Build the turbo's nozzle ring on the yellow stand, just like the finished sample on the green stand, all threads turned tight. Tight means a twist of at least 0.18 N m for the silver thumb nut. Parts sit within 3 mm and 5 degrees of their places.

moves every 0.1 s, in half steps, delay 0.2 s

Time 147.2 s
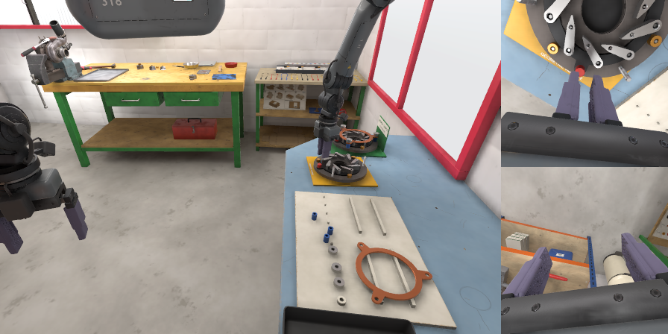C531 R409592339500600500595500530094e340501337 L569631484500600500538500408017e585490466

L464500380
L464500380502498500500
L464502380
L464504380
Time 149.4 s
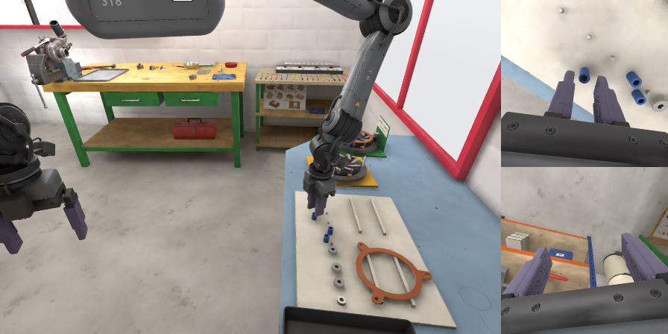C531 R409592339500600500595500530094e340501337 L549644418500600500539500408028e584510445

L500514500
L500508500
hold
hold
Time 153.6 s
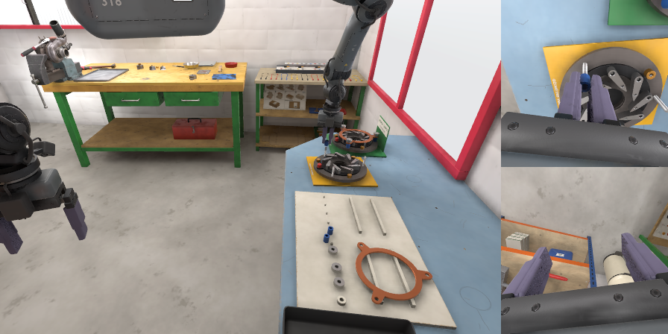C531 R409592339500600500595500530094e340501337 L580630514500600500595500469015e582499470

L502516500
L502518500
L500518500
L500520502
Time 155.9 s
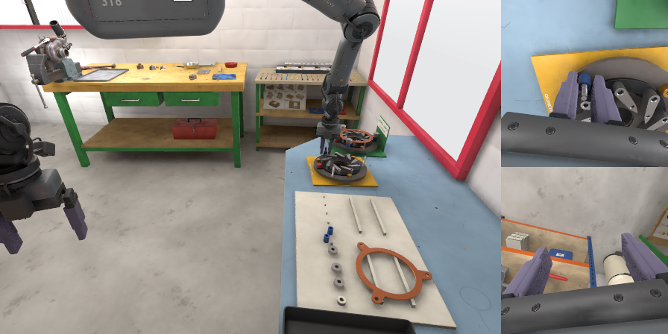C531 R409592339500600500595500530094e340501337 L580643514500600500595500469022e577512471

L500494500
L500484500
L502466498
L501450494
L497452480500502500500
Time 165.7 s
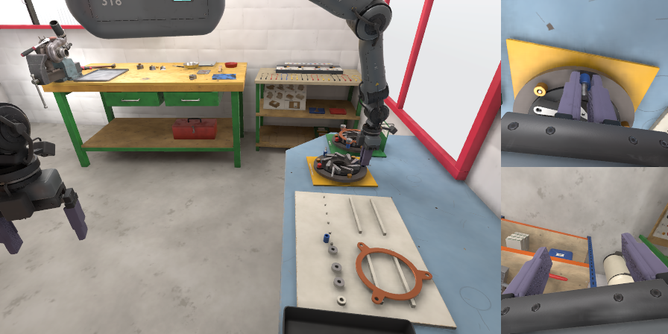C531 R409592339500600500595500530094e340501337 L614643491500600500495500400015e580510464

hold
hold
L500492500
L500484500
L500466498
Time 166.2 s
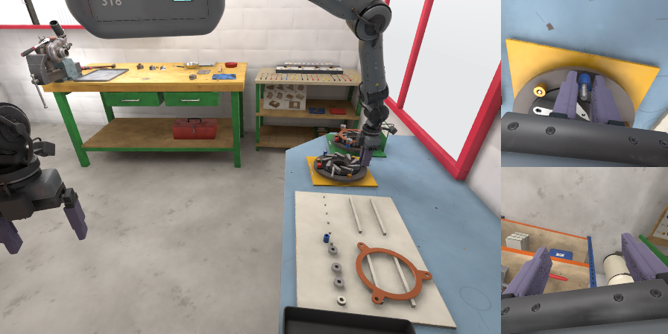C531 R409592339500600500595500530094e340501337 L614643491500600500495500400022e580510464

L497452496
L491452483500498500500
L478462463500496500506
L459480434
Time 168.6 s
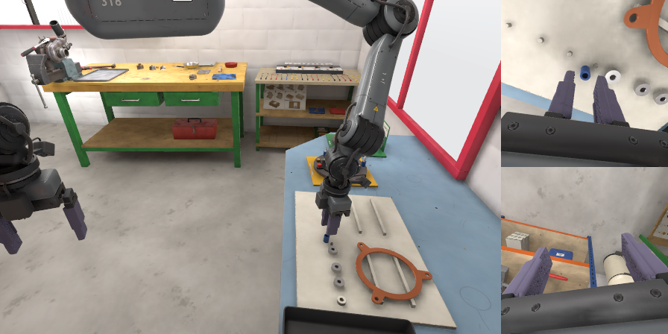C531 R409592339500600500595500530094e340501337 L554640394500600500513500401028e583513434

hold
hold
L500504502
L500508502
L498516502
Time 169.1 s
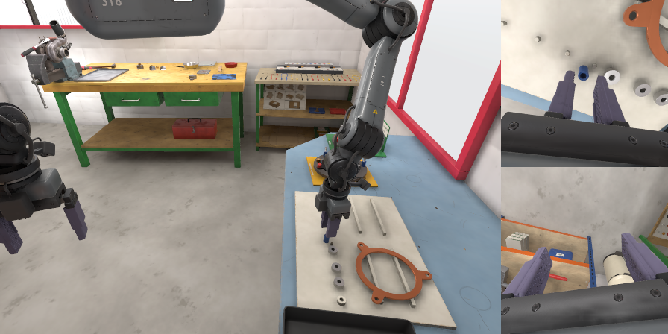C531 R409592339500600500595500530094e340501337 L553641393500600500513500401028e582514434

L498524500
L498526500
L500522500
L502514502
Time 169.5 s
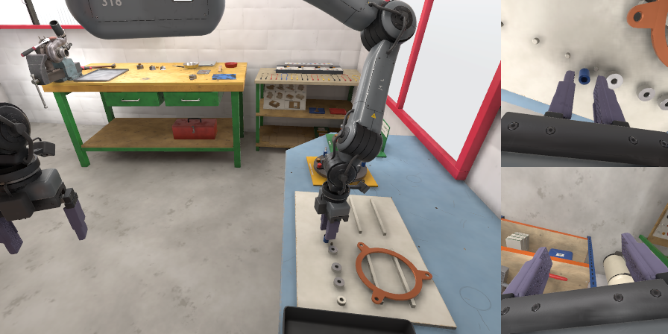C531 R409592339500600500595500530094e340501337 L553644394500600500514500401028e581516433

L500508500
hold
hold
L502500500500500500472
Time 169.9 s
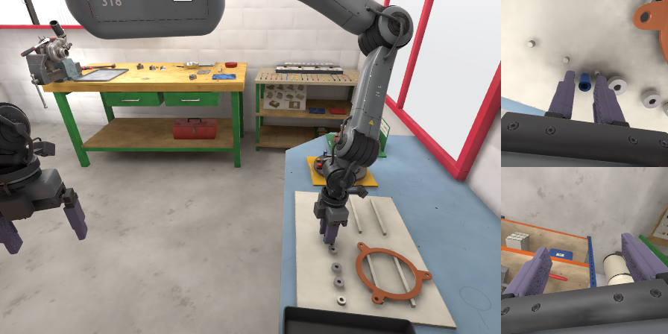C531 R409592339500600500595500530094e340501337 L553648394500600500513500401028e580518432

hold
hold
hold
hold
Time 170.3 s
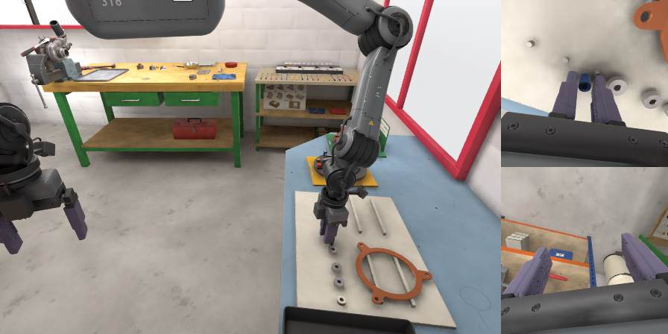C531 R409592339500600500595500530094e340501337 L553648394500600500513500401016e580518432

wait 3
L500494500
L500486500
L500466502
L501448506
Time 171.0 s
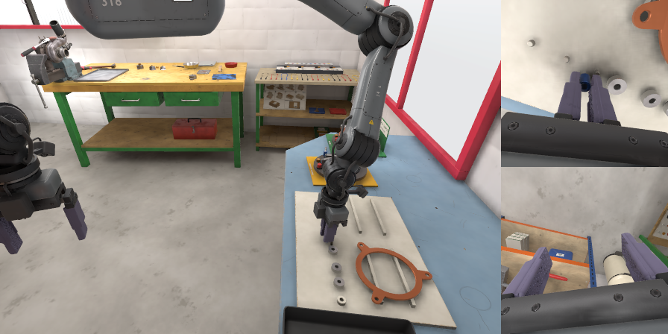C531 R409592339500600500595500530094e340501337 L553647394500600500513500401015e580518432

L508438525
L516436546500498500500
L524448573
L530466596500498500500
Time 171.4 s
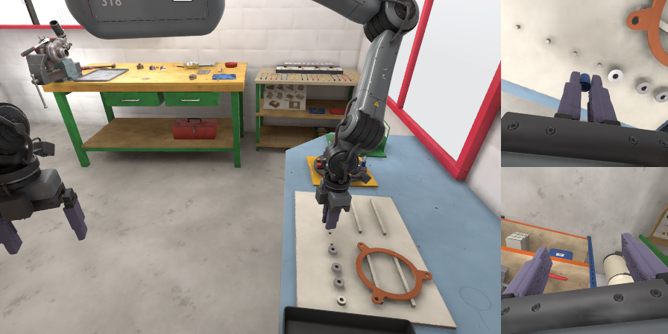C531 R409592339500600500595500530094e340501337 L554635398500600500514500401015e584511437

L532484612500498502500
L533496618500496502500
L536500620500496500500
L538500620
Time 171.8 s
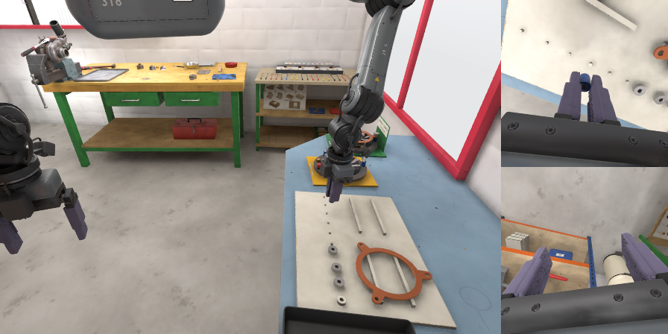C531 R409592339500600500595500530094e340501337 L561629419500600500516500401015e587498452

L538500620500496500500
L535502618
L535504614500496500500
L534504608
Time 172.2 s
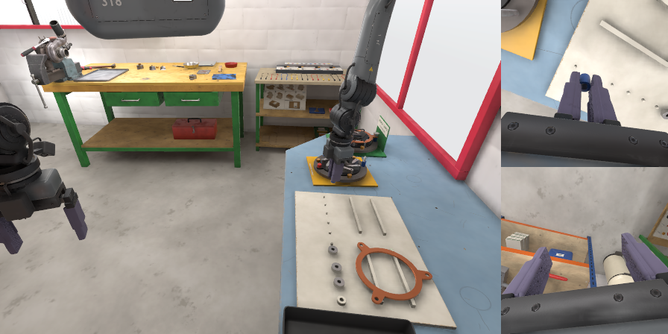C531 R409592339500600500595500530094e340501337 L570629446500600501519501402015e587488462

L529504591
L521504569500498498500
L513502544
L506502525
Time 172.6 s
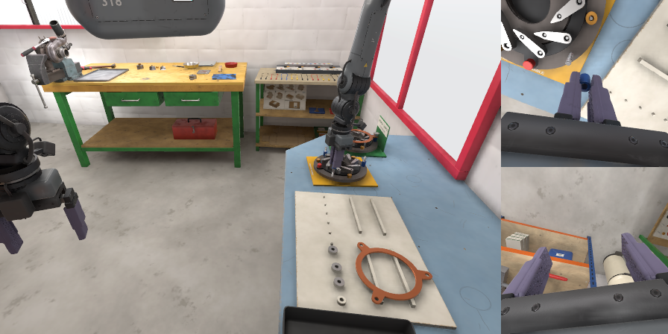C531 R409592339500600500595500530094e340501337 L577630468500600500520500402015e586485465

L502502512
hold
hold
hold
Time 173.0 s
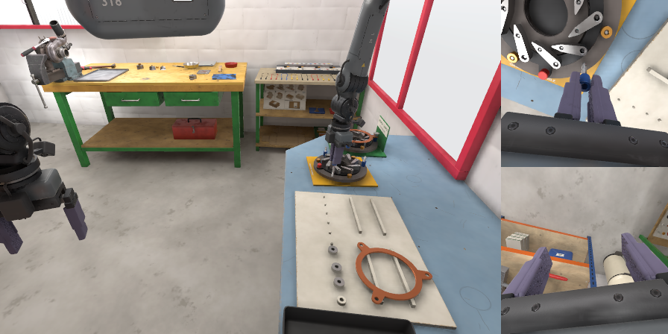C531 R409592339500600500595500530094e340501337 L578630473501600500521500402015e586485466

hold
L502504500
L502512500
L500516500500498502500
L498518500
L500518500
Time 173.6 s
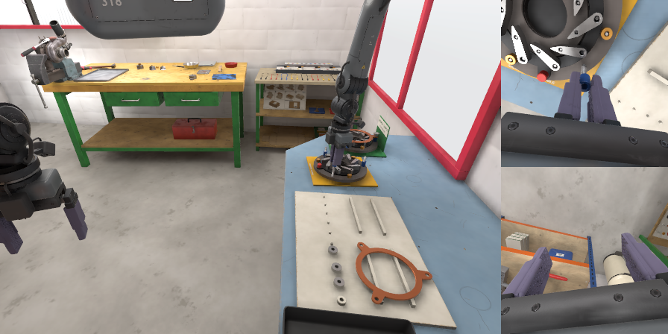C531 R409592339500600500595500530094e340501337 L578632473500600500521500402015e586487465

L500518500
L500520500
L500520500
L500518500
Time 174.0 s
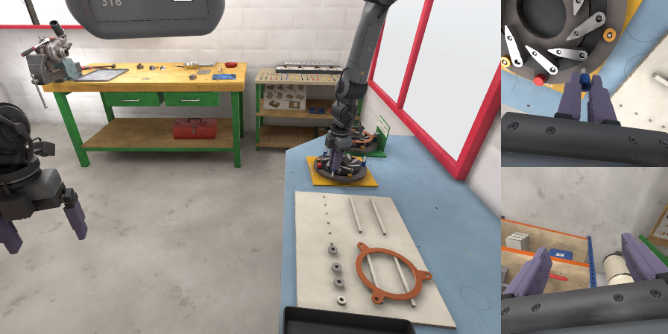C531 R409592339500600500595500530094e340501337 L578636473500600500522500402015e586491464

L500518500
L500518500e500520486
L500518500e498518490
L502514498e497516496
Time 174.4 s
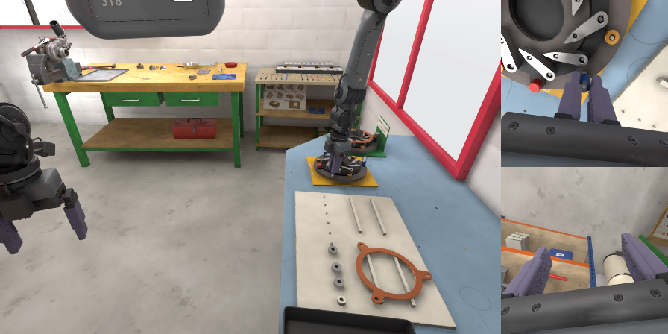C531 R409592339500600500595500530094e340501337 L578640473500600500522501402015e585495463

L500510500e498510498
Le499506496
L500502500
hold
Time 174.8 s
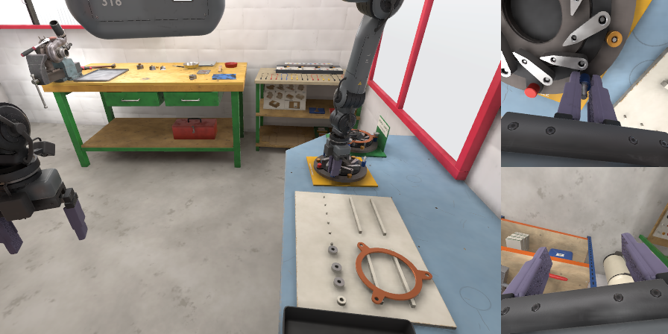C531 R409592339500600500595500530094e340501337 L578643473500600500522500402015e585498462

hold
L500502500500500500510
L500502500500500500507
hold
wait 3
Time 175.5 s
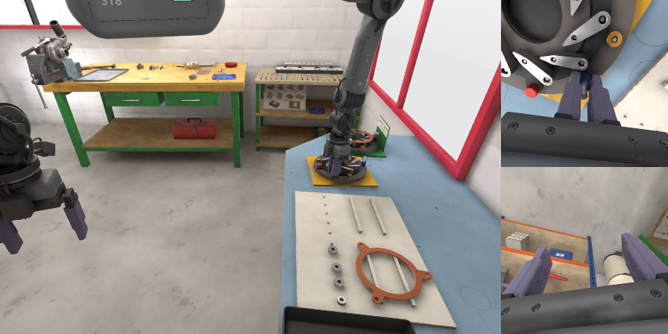C531 R409592339500600500595500530094e340501337 L578643473500600500522500402015e585499461

hold
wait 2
L500492500
L500482500
L502464498
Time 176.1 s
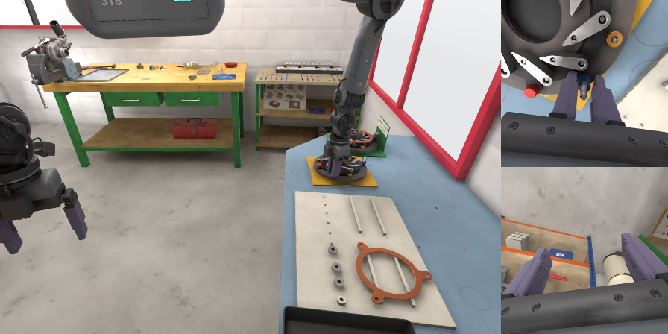C531 R409592339500600500595500530094e340501337 L578643473500600500522500402022e585499461

L499450492500498500506
L498452474500492500500
L496466450500484500500
L492484414498472500500
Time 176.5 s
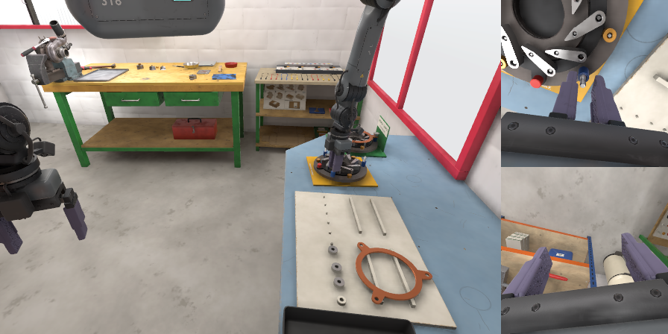C531 R409592339500600500595500530094e340501337 L578636472500600500522500402022e586491464

L490496388500462500500
L487500372500458500500
L486500366500458500500
L486500366500456500500
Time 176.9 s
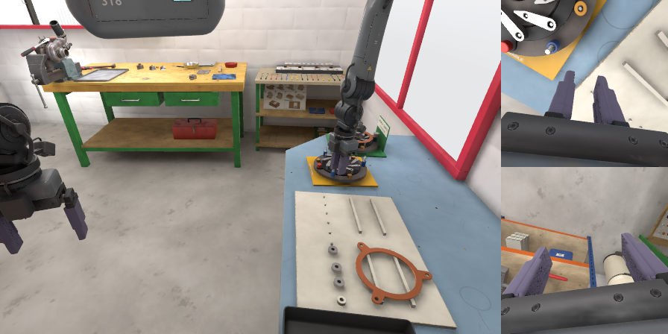C531 R409592339500600500595500530094e340501337 L576631455500600500541500409028e587487463

L488500366500454500500
L488500366500456500500
L488500364500456500500
L488500366500456500500e496546428
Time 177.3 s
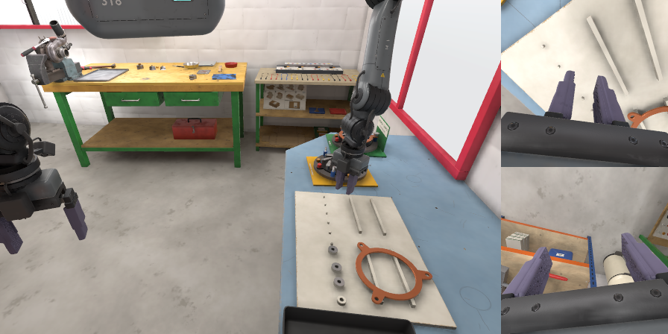C531 R409592339500600500595500530094e340501337 L573631425500600500569500428028e587493456

L487502368500456500500
L489506368500456500500
L488514374500458500500
L488526390500462500500
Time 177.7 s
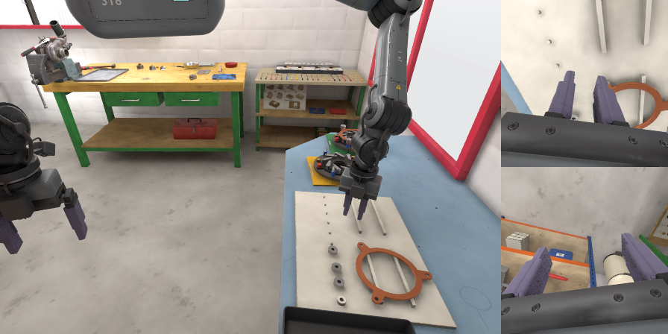C531 R409592339500600500595500530094e340501337 L571631395500600500589500455028e586504441

L490538411500470500500
L494540440500480500500
L497532466500488500500
L500522486
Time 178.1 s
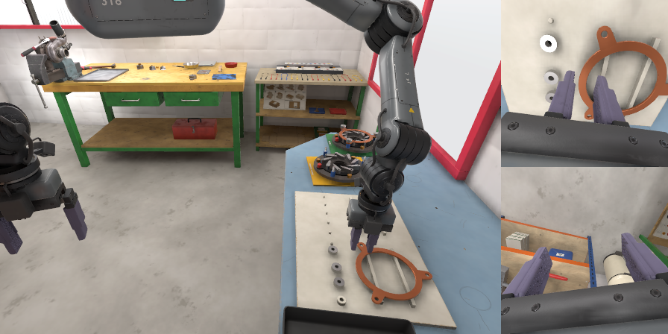C531 R409592339500600500595500530094e340501337 L568637371500600500598500482028e580516424

L501514496
hold
hold
hold
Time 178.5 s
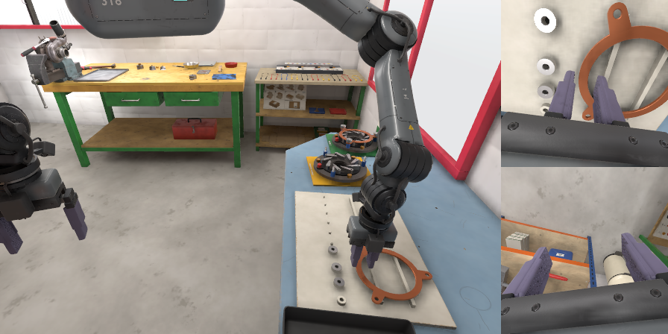C531 R409592339500600500595500530094e340501337 L568642366500600500599500487028e576520419

L498502500
L498506500
L498514500500498500500
L498520500e494506489
L498520500
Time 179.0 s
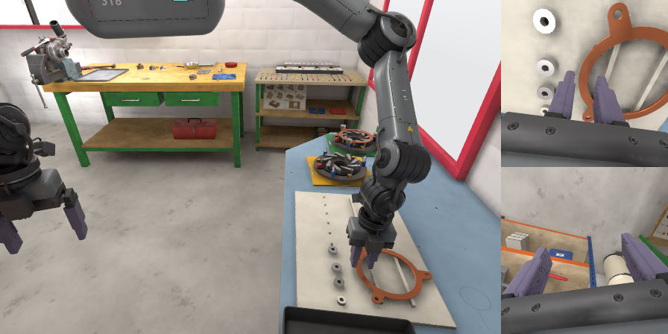C531 R409592339500600500595500530094e340501337 L568643366500600500599500487028e576521419

L500516500
L500512502
L500506500
hold
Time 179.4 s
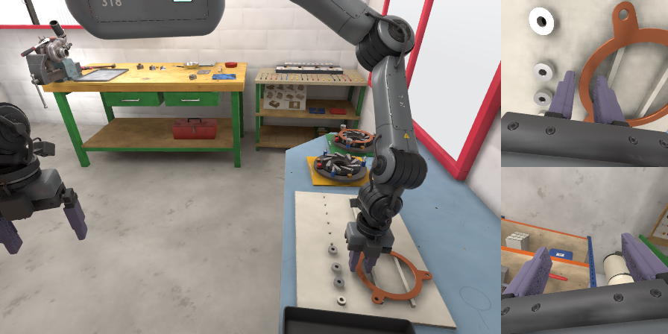C531 R409592339500600500595500530094e340501337 L567647366500600500599500488028e574522417

hold
L500500500500500500472
hold
hold
hold
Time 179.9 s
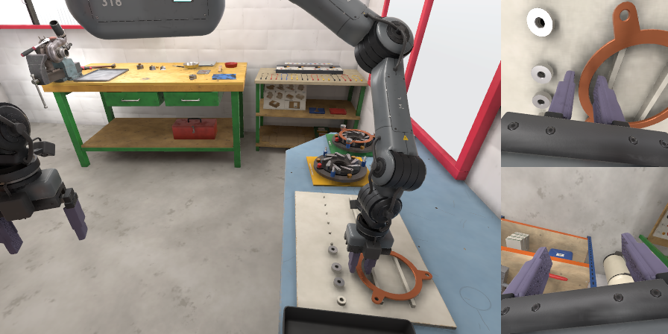C531 R409592339500600500595500530094e340501337 L567648366500600500599500488028e574523417

hold
hold
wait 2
L500494500
L500484502
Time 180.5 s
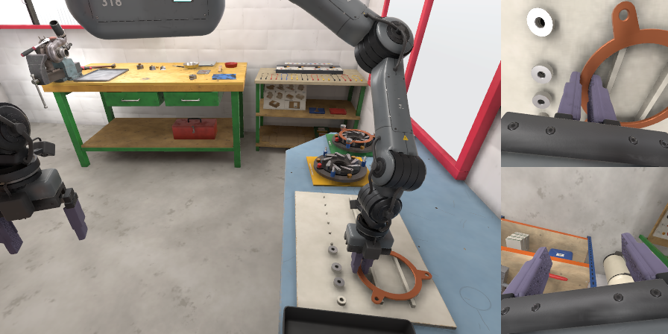C531 R409592339500600500595500530094e340501337 L567648366500600500599500488015e574523416

L501462508
L501444518
L505440542
L504446564
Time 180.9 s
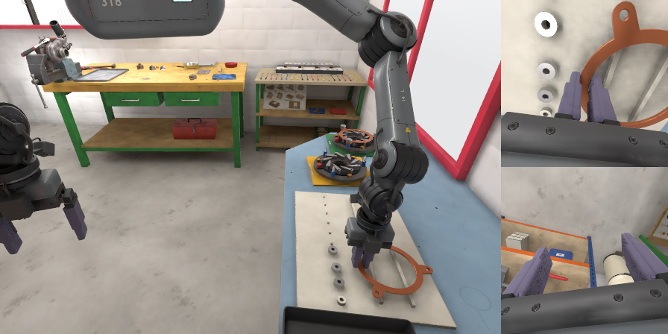C531 R409592339500600500595500530094e340501337 L567642368500600500599500488015e576520419

L504464588500498500500
L503482603
L504494609500498500500
L505500607500498500500
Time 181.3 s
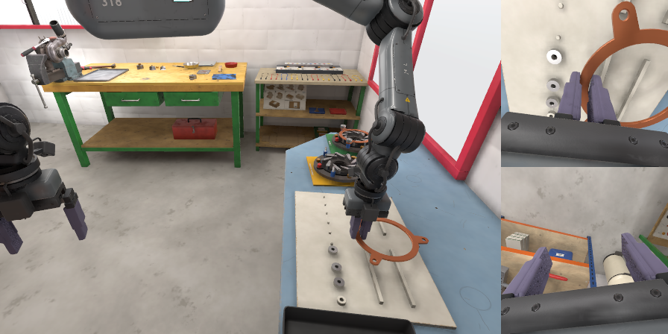C531 R409592339500600500595500530094e340501337 L568632383500600500599500489015e584511432

L505500607500498500500
L505500609
L505500609500498500500
L505500609
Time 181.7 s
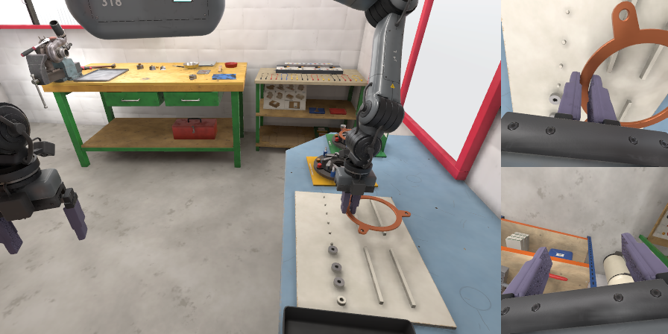C531 R409592339500600500595500530094e340501337 L569632407500600500599500490015e587502448

L505500607500498500500
L503500607
L505500609500498498500
L505498609500498498500
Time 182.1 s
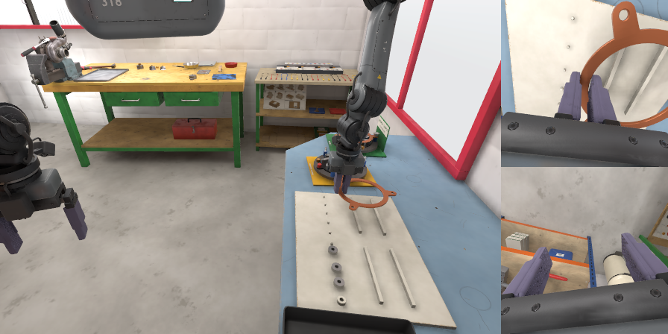C531 R409592339500600500595500530094e340501337 L570632431500600500600500491015e587494458

L505498609500498500500
L505500607500498500500
L505500609500498500500
L505500609
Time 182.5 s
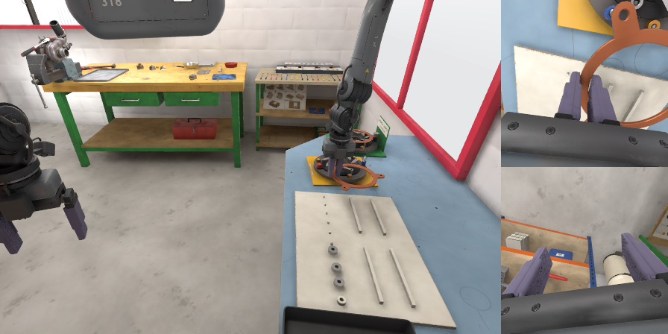C531 R409592339500600500595500530094e340501337 L572632456500600500600500493015e587488463

L505502607502498498500
L504504601
L502506585500498500500
L503504570
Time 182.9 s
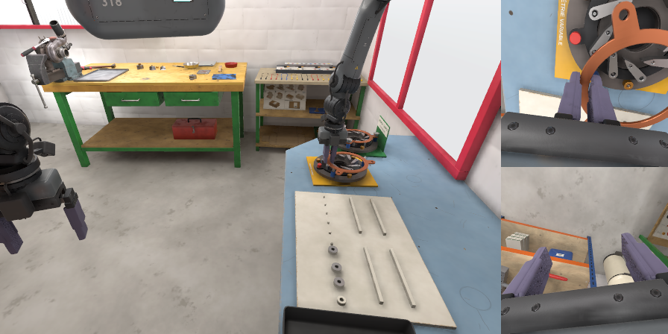C531 R409592339500600500595500530094e340501337 L573632479500600500600500494015e586488466

L501502546
L501500528
L500500510
hold
